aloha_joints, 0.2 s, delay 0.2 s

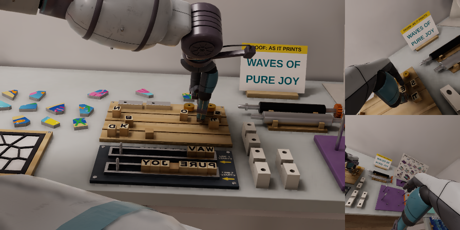R joints 129 63 -62 101 -105 90 -146, 774 -385 313, 0 0 -100, 100 0 0, 119, tips 21 -14 152, 30 130 154, 6 130 155. L joints 139 15 -115 73 70 -67 88, 963 9 36, 0 0 -100, -93 -37 0, 12, tips 22 -36 153, 23 -81 155, 9 -54 93. Torso joints 278. Camera 26 -273 502, 84 32 -45, 37 -93 5
[2.424, 0.264, -2.007, 1.277, 1.219, -1.177, 1.531, 0.10, 0.022, -0.036, 0.153, 0.023, -0.081, 0.155, 0.009, -0.054, 0.093, 2.247, 1.102, -1.077, 1.760, -1.836, 1.565, -2.550, 1.00, 0.021, -0.014, 0.152, 0.030, 0.130, 0.154, 0.006, 0.130, 0.155, 0.278]

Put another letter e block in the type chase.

[2.421, 0.264, -2.008, 1.279, 1.215, -1.176, 1.535, 0.04, 0.021, -0.040, 0.153, 0.024, -0.076, 0.154, 0.009, -0.054, 0.092, 2.247, 1.102, -1.077, 1.760, -1.836, 1.565, -2.549, 1.00, 0.021, -0.014, 0.152, 0.030, 0.130, 0.154, 0.006, 0.130, 0.155, 0.278]
